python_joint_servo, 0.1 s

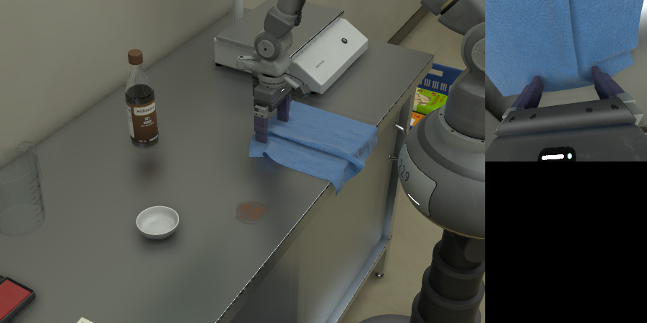R joints 46 54 2 106 -4 20 3, 358 -329 13, 0 0 -100, 70 71 0, 94. Torso joints 270. Camera 733 973 925, -18 -78 -60, -97 23 -1
arm.servo_j([0.811, 0.941, 0.029, 1.854, -0.068, 0.352, 0.051])
arm.gripper.move(0.094)
torso.move(0.270)

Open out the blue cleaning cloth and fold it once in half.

arm.servo_j([0.781, 1.004, 0.031, 1.676, -0.058, 0.461, 0.067])
